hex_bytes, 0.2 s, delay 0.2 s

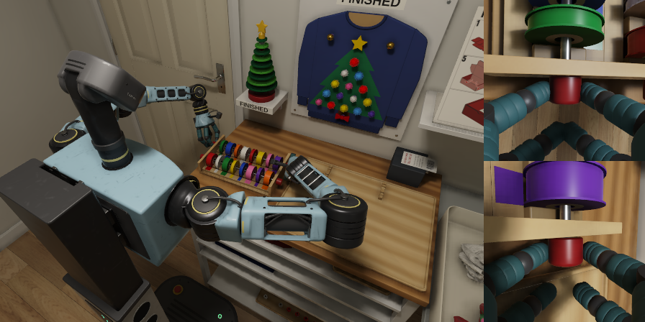R 167 762 807, 6 67 74, 32 -72 62, 22, tips 18 -18 131, 19 20 132, -19 15 131, -19 -14 131. L -164 764 978, 21 88 -42, -43 -30 -85, 17, tips 18 17 130, 19 -16 130, -19 -5 130, -19 5 130. Base. Camera 802, -3 66 75, 100 4 0

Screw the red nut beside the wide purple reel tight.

804801803AB17E48C1FFF80183C7D88007B07C48007B87D88008417D98037FD808AD37FF917FBC8008008008008008008008008008008008008007FF7FD
